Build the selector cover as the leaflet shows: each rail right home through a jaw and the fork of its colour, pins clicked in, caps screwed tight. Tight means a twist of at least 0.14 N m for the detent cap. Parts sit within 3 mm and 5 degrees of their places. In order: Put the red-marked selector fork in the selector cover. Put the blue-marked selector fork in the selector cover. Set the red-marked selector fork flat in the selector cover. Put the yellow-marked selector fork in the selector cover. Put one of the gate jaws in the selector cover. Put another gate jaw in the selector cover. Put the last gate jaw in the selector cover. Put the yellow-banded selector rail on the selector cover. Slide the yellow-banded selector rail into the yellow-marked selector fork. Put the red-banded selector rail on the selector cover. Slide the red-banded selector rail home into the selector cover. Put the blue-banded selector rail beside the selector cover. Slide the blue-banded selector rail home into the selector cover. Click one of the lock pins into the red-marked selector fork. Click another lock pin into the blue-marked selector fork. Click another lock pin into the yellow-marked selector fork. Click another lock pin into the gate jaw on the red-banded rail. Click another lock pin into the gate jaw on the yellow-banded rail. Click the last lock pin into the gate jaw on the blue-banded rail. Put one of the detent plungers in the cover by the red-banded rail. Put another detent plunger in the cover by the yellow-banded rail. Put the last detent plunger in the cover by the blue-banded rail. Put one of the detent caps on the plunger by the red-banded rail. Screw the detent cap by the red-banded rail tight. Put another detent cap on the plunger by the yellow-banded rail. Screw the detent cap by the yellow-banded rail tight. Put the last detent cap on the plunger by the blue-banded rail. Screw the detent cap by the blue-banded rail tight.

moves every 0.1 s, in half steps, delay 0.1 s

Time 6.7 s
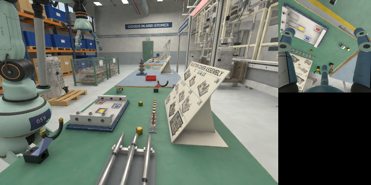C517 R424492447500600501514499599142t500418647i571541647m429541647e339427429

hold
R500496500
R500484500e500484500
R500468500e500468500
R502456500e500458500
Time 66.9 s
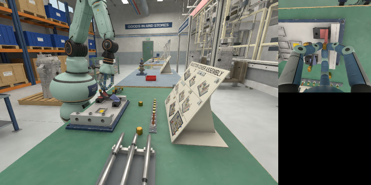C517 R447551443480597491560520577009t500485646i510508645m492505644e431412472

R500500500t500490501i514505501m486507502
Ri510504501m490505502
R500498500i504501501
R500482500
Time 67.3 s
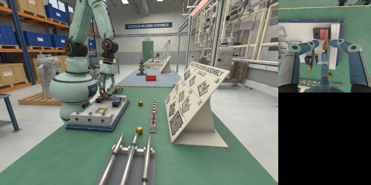C517 R447551443480597491560520577033t500476647i522513646m479512646e430412472

R502464502i499500500m499501500
R522452509498510496500
R549452518496522492500
R583472531496536486500
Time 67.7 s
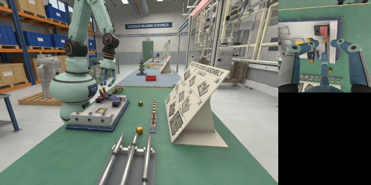C517 R452542445482598491566519572034t500475647i522513646m479512646e425408477

R611496542497548482500
R623510546499556480500
R626514548499558478500
R626514548501558478500
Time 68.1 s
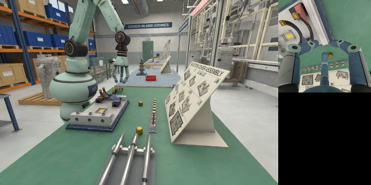C517 R478542455492599493591510541034t500475647i522513646m479512646e433412480

R628514550503558478500
R628514548505558478500
R628514548507558478500
R626514548507558480500
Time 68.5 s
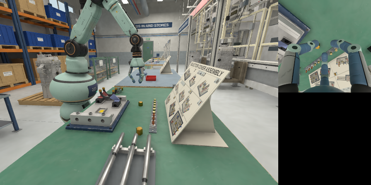C517 R506545466505600496600495498034t500475647i522513646m479512646e445419483

R621514546509556480500
R611514544511550482500
R599512537509544484500
R583512531508538486500
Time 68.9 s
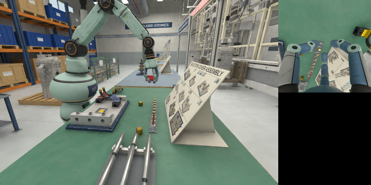C517 R530547475515599498591486461034t500475647i522513646m479512646e456429486

R569510526508530488500
R549508518506522490500
R534504511504516492500
R520502507
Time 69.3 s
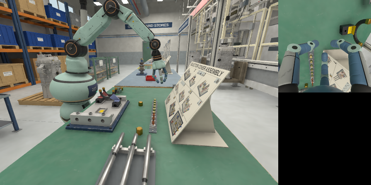C517 R541549480521598500581483444034t500475647i522513646m479512646e461434487

hold
hold
hold
B501498500
B506493500
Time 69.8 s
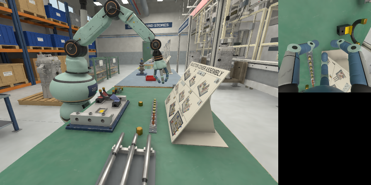C517 R542549480521598500581482444034t500475647i522513646m479512646e461435487

B513486500
B517481501
B515482501
B510488500
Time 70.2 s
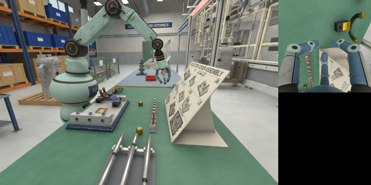C517 R547549473521598500581482444034t500475647i522513646m479512646e466434480

hold
hold
hold
hold
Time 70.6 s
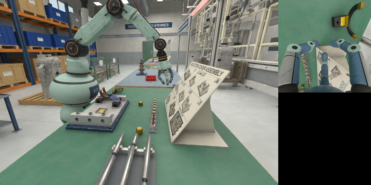C517 R548549471522598500581482444034t500475647i522513646m479512646e467435478

hold
hold
hold
R520502509502508498500
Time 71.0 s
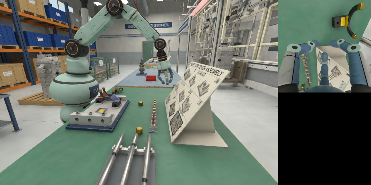C517 R548549471522598500581482444034t500475647i522513646m479512646e467435479

R542504515506518494500
R563508524508528492500
R575508531510534490500
R573508530510532490500
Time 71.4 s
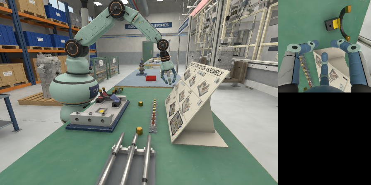C517 R558550475525597501570482431034t500475647i522513646m479512646e472442481

R563508524510528490500
R545506518508520492500
R530502513506512494500
R516500507502506496500
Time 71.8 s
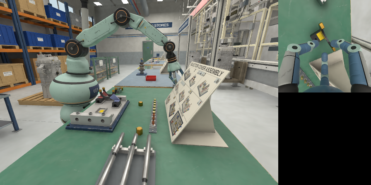C517 R571551480530595502556484418034t500475647i522513646m479512646e477449482

hold
hold
R500500500500500500500
hold
R500504500t500494500i505503500m495503500
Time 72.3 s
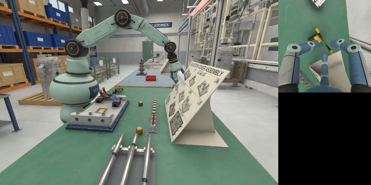C517 R572551481531595502554484417034t500475647i522513646m479512646e477450482

R498516500t500487500i511506500m489507500
R498528502t500488500
R500538502m493504500
R502540502500500498500
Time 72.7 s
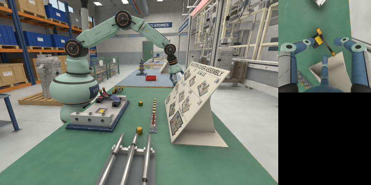C517 R572557481531595502554484417058t500463647i532518646m468519647e478452482

R500542502
R500542502
R498542500
R500538500
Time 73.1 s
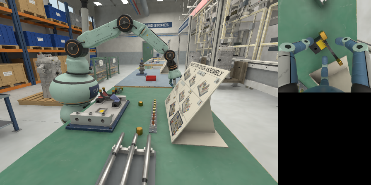C517 R572566481532595502554484417060t500462647i532519646m467519647e480458482

R498532500
R500522500
hold
hold
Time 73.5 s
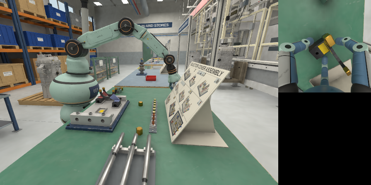C517 R572571481532595502554484417060t500462647i532519646m467519647e482461482

R500500500
hold
R500500500
hold
Rt500512500i490494500m510494500
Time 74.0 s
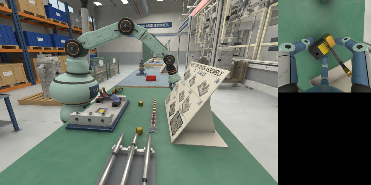C517 R572571481532595502554484417060t500462647i532519646m467519647e482461482

R502498500
R504498500t500513500i490494500m510494500
Rt500505500i493496500m507496500
Rt500509496i491495496m511493495
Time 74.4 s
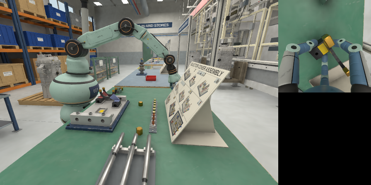C517 R572571481532595502554484417037t500473648i521512647m476515648e482461482

Rt500517491i481489489m522486487
Rt500524487i476486483m529481480
Ri478488485m527482482
Ri479489487m526481483
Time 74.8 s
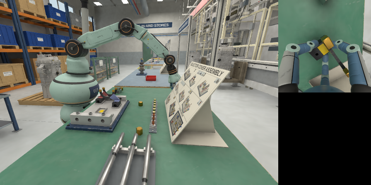C517 R572571481532595502554484417031t500475646i517509644m479515646e482461482

Rt500520491i482491490m522482486
Rt500518492i486492492m519483488
Rt500515493i488494494m517484490
hold
hold
